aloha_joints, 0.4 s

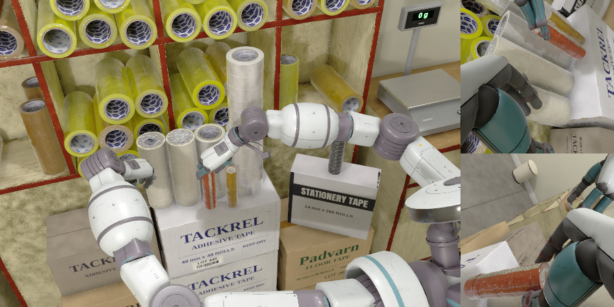R joints 136 -9 -85 67 98 -50 -38, 730 461 1070, 44 18 -88, -29 96 5, 25, tips 22 27 153, 22 88 155, 9 56 79. L joints 12 100 37 76 124 -73 -77, 693 706 1105, 35 18 -92, -49 87 -1, 55, tips 21 -20 153, 30 -95 155, 6 -95 155. Torso joints 306. Camera -419 690 2122, 74 -20 -64, -29 -96 -4
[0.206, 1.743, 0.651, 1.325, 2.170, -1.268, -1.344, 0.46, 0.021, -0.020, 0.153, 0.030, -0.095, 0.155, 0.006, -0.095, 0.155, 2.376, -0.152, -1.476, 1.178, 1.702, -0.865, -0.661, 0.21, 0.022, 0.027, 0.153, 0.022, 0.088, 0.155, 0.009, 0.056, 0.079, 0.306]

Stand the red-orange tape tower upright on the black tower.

[0.204, 1.743, 0.650, 1.327, 2.169, -1.266, -1.343, 0.47, 0.021, -0.020, 0.153, 0.030, -0.095, 0.155, 0.006, -0.095, 0.155, 2.464, 0.018, -1.483, 1.464, 1.677, -0.866, -0.451, 0.08, 0.023, 0.039, 0.151, 0.024, 0.076, 0.153, 0.009, 0.056, 0.079, 0.307]
